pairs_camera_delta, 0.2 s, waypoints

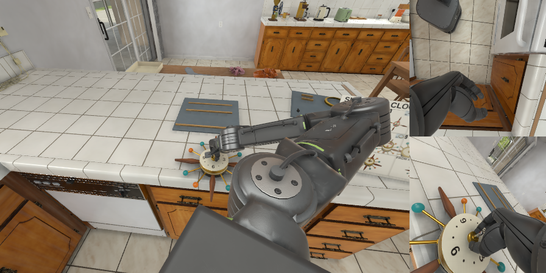R 39 82 701, 0 74 67, -34 -63 70, 9, tips 11 24 104, 13 54 106, 5 37 55, -8 34 49, -18 33 44. L -629 696 -111, -65 74 -15, -33 -46 -82, 21, tips 10 -18 104, 17 -47 105, 0 -56 107, -8 -34 51, -18 -31 46. Base. Head -62 43. Camera 605, 0 -73 -68

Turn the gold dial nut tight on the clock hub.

R: position x=+0 y=-1 z=-1 rotation rx=+0.5 ry=+10.7 rz=+9.9 grip=-9 thumb thumb_x=+3 thumb_y=+10 thumb_z=-2 index index_x=+2 index_y=-14 index_z=-4 middle middle_x=+0 middle_y=+0 middle_z=-1 ring ring_x=+0 ring_y=+0 ring_z=-1 little little_x=+0 little_y=+0 little_z=+0 | L: position x=+0 y=+0 z=+0 grip=+1 thumb thumb_x=+1 thumb_y=+0 thumb_z=+0 middle middle_x=+0 middle_y=+0 middle_z=+0 ring ring_x=+0 ring_y=+0 ring_z=+0 little little_x=+1 little_y=-1 little_z=+0 | base forward=+0 left=+0 turn_left=+0.0
